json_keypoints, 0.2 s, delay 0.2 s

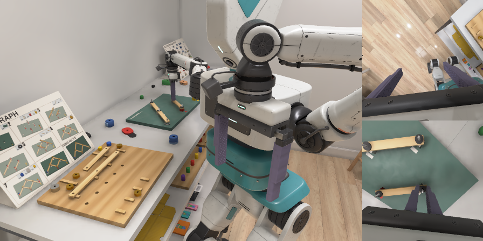R -172 -790 832, 0 0 -100, -46 -89 0, 20. L 349 269 1107, 0 0 -100, 0 -100 0, 128. Base. Camera 706 571 1442, -51 -74 -43, -82 57 -2
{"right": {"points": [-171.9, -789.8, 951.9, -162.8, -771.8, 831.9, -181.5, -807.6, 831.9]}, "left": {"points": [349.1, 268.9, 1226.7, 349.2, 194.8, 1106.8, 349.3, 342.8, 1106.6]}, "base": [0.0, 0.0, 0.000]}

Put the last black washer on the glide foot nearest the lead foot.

{"right": {"points": [-172.0, -790.0, 954.4, -159.9, -766.9, 834.4, -184.2, -813.3, 834.4]}, "left": {"points": [349.0, 268.5, 1226.9, 349.1, 194.4, 1107.0, 349.3, 342.4, 1106.8]}, "base": [-0.3, 0.0, 0.000]}
